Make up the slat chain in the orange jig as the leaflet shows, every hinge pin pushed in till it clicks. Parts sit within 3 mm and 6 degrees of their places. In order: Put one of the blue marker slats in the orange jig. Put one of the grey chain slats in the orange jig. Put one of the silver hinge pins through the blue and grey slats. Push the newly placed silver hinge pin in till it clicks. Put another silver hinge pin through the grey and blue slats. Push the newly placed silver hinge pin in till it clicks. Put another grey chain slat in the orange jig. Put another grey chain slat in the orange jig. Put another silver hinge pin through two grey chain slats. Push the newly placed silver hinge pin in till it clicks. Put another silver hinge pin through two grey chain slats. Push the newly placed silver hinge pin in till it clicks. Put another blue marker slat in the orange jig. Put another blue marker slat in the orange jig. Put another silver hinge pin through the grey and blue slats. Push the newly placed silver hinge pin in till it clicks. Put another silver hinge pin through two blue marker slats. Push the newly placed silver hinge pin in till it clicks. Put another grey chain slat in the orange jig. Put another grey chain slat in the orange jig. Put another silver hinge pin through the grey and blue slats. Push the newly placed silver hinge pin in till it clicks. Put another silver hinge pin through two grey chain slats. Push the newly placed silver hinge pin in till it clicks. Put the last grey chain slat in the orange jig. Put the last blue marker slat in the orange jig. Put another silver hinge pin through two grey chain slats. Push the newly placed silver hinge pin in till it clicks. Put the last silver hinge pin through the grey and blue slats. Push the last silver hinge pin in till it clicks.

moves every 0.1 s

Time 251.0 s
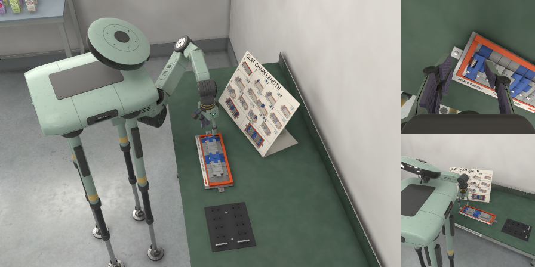C546 R508847593506600505564499423056e482798674

R494500543502455499500
R493500543502455499500e458502517
R492500544502454500500e459506516
R493500544502456500500
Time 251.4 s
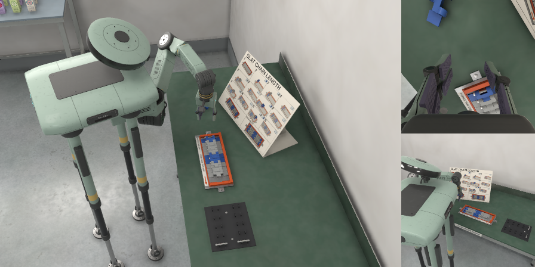C546 R505847611502600510598500480056e462798683

R494500543503456500500
R493500544503455500500
R493501542502456501500
R493503540502459501500e463496498
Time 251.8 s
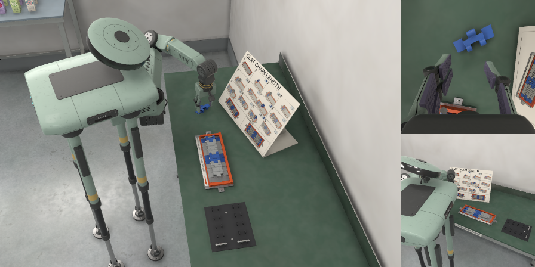C546 R502848630494599511590500544056e442795684

R494506534502464501500e476507503
R496510524501475500500e487512505
R498512514501485500500
R499508506
